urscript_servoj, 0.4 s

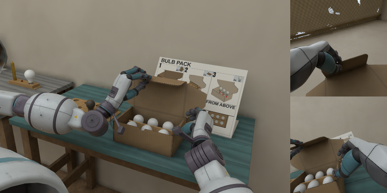R joints 65 53 -30 119 19 -29 93, 810 -176 128, 52 74 -41, 83 -33 46, 60, tips 22 17 153, 30 98 155, 6 98 154. L joints 112 41 -92 113 -62 -69 117, 832 3 251, 96 -28 5, 5 0 -100, 0, tips 22 -49 153, 34 -68 155, 9 -68 154. Torso joints 274. Base. Camera 23 -446 561, 81 45 -38, 49 -87 3
servoj([1.1305, 0.9247, -0.5230, 2.0749, 0.3248, -0.4976, 1.6317]) # right
rq_move(126) # right
set_thumb([0.022, 0.017, 0.153]) # right
set_index([0.030, 0.098, 0.155]) # right
set_middle([0.006, 0.098, 0.154]) # right
servoj([1.9524, 0.7098, -1.6061, 1.9731, -1.0753, -1.2060, 2.0384]) # left
rq_move(255) # left
set_thumb([0.022, -0.049, 0.153]) # left
set_index([0.034, -0.068, 0.155]) # left
set_middle([0.009, -0.068, 0.154]) # left
set_torso([0.274])
set_base([0.000, 0.000, 0.0000])

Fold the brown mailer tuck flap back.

servoj([1.1296, 0.9237, -0.5241, 2.0719, 0.3217, -0.4931, 1.6289]) # right
rq_move(122) # right
set_thumb([0.018, 0.014, 0.153]) # right
servoj([1.9123, 0.6763, -1.6239, 1.8615, -1.2873, -1.2478, 2.1272]) # left
rq_move(254) # left
set_thumb([0.021, -0.057, 0.150]) # left
set_index([0.032, -0.058, 0.151]) # left
set_middle([0.008, -0.063, 0.152]) # left
set_base([0.000, 0.000, 0.0001])
